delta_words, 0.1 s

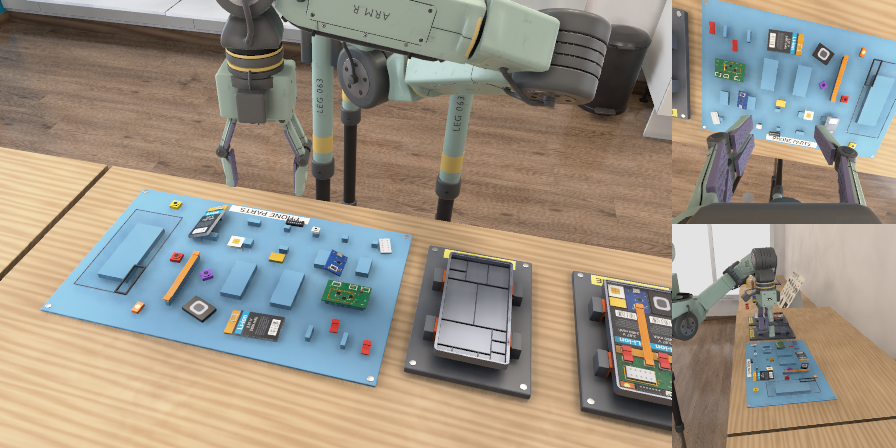R -92 432 592, 0 100 -5, -100 0 7, 77. Camera 1433, 0 66 75, 100 0 0

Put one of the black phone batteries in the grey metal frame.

R left 24 down 15 away 12 tipnear 4 ccw 16
